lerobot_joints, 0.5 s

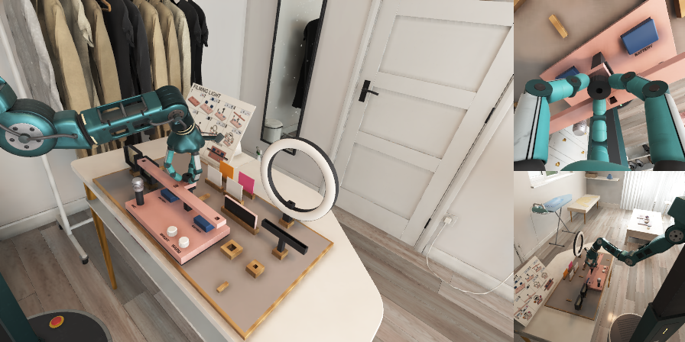R joints -44 29 76 29 -77 133, 407 387 165, 0 -1 -100, 3 -100 1, 28, tips 0 -23 152, 19 11 152, -19 11 152. Torso joints 811. Base. Camera 739 -209 595, -18 84 -51, 96 27 11
{"j1.pos": -44.0, "j2.pos": 28.8, "j3.pos": 76.0, "j4.pos": 29.0, "j5.pos": -77.5, "j6.pos": 132.8, "grip.pos": 19, "thumb_x.pos": 0.0, "thumb_y.pos": -23.1, "thumb_z.pos": 151.5, "index_x.pos": 18.9, "index_y.pos": 10.9, "index_z.pos": 151.8, "middle_x.pos": -19.1, "middle_y.pos": 11.0, "middle_z.pos": 152.2, "t1.pos": 811.0, "forward.pos": 0.0, "left.pos": 0.0, "turn_left.pos": 0.0}

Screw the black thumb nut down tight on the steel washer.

{"j1.pos": -42.2, "j2.pos": 44.5, "j3.pos": 46.7, "j4.pos": 38.4, "j5.pos": -103.1, "j6.pos": 75.9, "grip.pos": 18, "thumb_x.pos": 0.0, "thumb_y.pos": -21.1, "thumb_z.pos": 152.5, "index_x.pos": 20.7, "index_y.pos": 12.1, "index_z.pos": 152.4, "middle_x.pos": -17.5, "middle_y.pos": 10.3, "middle_z.pos": 152.2, "t1.pos": 810.9, "forward.pos": 0.1, "left.pos": 0.0, "turn_left.pos": 0.0}
